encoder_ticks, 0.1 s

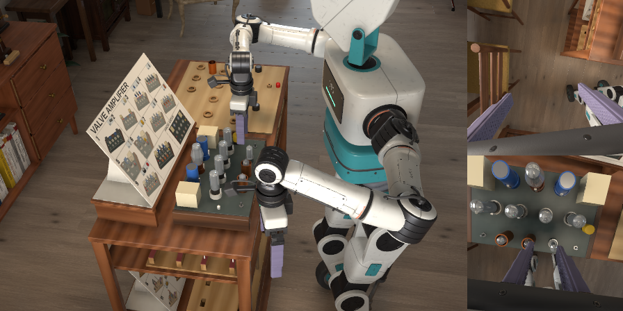R joints 95 26 -81 107 97 -99 100, 398 -69 185, 2 0 -100, -30 -95 -1, 43. L joints 122 76 -101 98 -79 109 -156, 400 441 248, 0 0 -100, 0 -100 0, 128. Torso joints 396. Base. Camera 546 1246 1233, -7 -76 -65, -99 12 -4
3131,2345,1131,3271,3153,917,3183,43,3433,2911,902,3168,1148,3284,270,128,396,0,0,2048

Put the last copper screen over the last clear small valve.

3133,2446,1141,3320,3156,901,3131,43,3432,2912,901,3169,1147,3283,271,128,397,0,0,2048
